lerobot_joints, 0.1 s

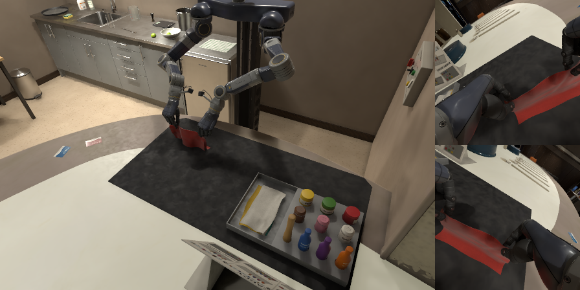R joints 42 51 -86 92 28 -62 55, 552 -97 101, 2 18 -98, 100 1 2, 0, tips 15 38 125, 16 52 126, 7 45 63, -10 43 56, -22 42 51. L joints 29 86 -119 91 39 -43 96, 552 70 101, 2 -18 -98, -100 1 -2, 0, tips 18 -40 123, 20 -53 125, 7 -45 63, -10 -43 56, -22 -42 51. Torso joints 789. Base. Camera 1405 709 989, -62 -40 -67, -51 86 -4
{"right_j1.pos": 41.8, "right_j2.pos": 50.9, "right_j3.pos": -85.8, "right_j4.pos": 91.8, "right_j5.pos": 27.7, "right_j6.pos": -61.8, "right_j7.pos": 54.6, "right_grip.pos": 0, "right_thumb_x.pos": 14.8, "right_thumb_y.pos": 38.3, "right_thumb_z.pos": 124.9, "right_index_x.pos": 16.5, "right_index_y.pos": 52.3, "right_index_z.pos": 125.7, "right_middle_x.pos": 6.5, "right_middle_y.pos": 44.9, "right_middle_z.pos": 62.6, "right_ring_x.pos": -10.1, "right_ring_y.pos": 42.9, "right_ring_z.pos": 55.9, "right_little_x.pos": -21.9, "right_little_y.pos": 41.8, "right_little_z.pos": 50.8, "left_j1.pos": 29.0, "left_j2.pos": 85.9, "left_j3.pos": -118.9, "left_j4.pos": 90.8, "left_j5.pos": 38.9, "left_j6.pos": -43.4, "left_j7.pos": 96.4, "left_grip.pos": 0, "left_thumb_x.pos": 17.9, "left_thumb_y.pos": -39.7, "left_thumb_z.pos": 123.5, "left_index_x.pos": 20.3, "left_index_y.pos": -53.0, "left_index_z.pos": 124.9, "left_middle_x.pos": 6.5, "left_middle_y.pos": -45.3, "left_middle_z.pos": 62.6, "left_ring_x.pos": -10.1, "left_ring_y.pos": -42.8, "left_ring_z.pos": 55.7, "left_little_x.pos": -21.9, "left_little_y.pos": -41.9, "left_little_z.pos": 51.0, "t1.pos": 789.5, "forward.pos": 0.0, "left.pos": 0.0, "turn_left.pos": 0.0}

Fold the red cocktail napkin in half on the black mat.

{"right_j1.pos": 40.0, "right_j2.pos": 50.8, "right_j3.pos": -85.6, "right_j4.pos": 87.5, "right_j5.pos": 27.6, "right_j6.pos": -58.7, "right_j7.pos": 54.1, "right_grip.pos": 0, "right_thumb_x.pos": 17.0, "right_thumb_y.pos": 59.5, "right_thumb_z.pos": 116.5, "right_index_x.pos": 20.3, "right_index_y.pos": 32.2, "right_index_z.pos": 116.9, "right_middle_x.pos": 6.5, "right_middle_y.pos": 44.6, "right_middle_z.pos": 63.2, "right_ring_x.pos": -10.7, "right_ring_y.pos": 42.4, "right_ring_z.pos": 56.5, "right_little_x.pos": -21.5, "right_little_y.pos": 41.7, "right_little_z.pos": 51.0, "left_j1.pos": 27.8, "left_j2.pos": 83.9, "left_j3.pos": -119.4, "left_j4.pos": 86.5, "left_j5.pos": 38.7, "left_j6.pos": -41.2, "left_j7.pos": 95.0, "left_grip.pos": 0, "left_thumb_x.pos": 17.3, "left_thumb_y.pos": -55.0, "left_thumb_z.pos": 117.5, "left_index_x.pos": 19.7, "left_index_y.pos": -37.7, "left_index_z.pos": 117.8, "left_middle_x.pos": 6.6, "left_middle_y.pos": -44.5, "left_middle_z.pos": 63.2, "left_ring_x.pos": -10.3, "left_ring_y.pos": -43.0, "left_ring_z.pos": 55.3, "left_little_x.pos": -21.3, "left_little_y.pos": -41.1, "left_little_z.pos": 51.3, "t1.pos": 790.3, "forward.pos": -0.1, "left.pos": -0.1, "turn_left.pos": 0.0}
